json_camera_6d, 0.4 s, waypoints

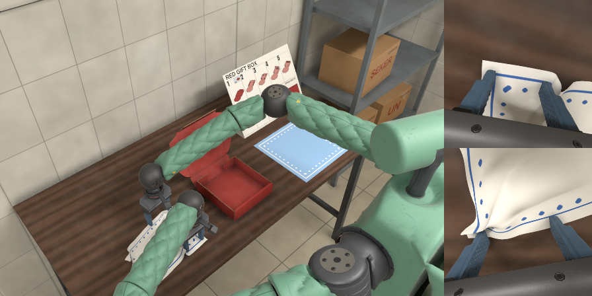R -235 248 1508, 1 74 67, -63 53 -57, 80. L -99 329 1418, 0 74 68, -70 48 -52, 59. Base. Camera 1214, 0 -74 -68
{"right": {"position": [-0.235, 0.248, 1.508], "rotation": [0.777, 0.421, -0.468, -0.629, 0.527, -0.571], "gripper": 0.080}, "left": {"position": [-0.099, 0.329, 1.418], "rotation": [0.710, 0.474, -0.521, -0.704, 0.482, -0.522], "gripper": 0.059}, "base": [0.000, 0.000, 0.000]}

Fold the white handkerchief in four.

{"right": {"position": [-0.237, 0.249, 1.513], "rotation": [0.776, 0.423, -0.468, -0.631, 0.526, -0.570], "gripper": 0.080}, "left": {"position": [-0.099, 0.333, 1.422], "rotation": [0.710, 0.473, -0.521, -0.704, 0.481, -0.523], "gripper": 0.059}, "base": [0.000, 0.000, 0.001]}
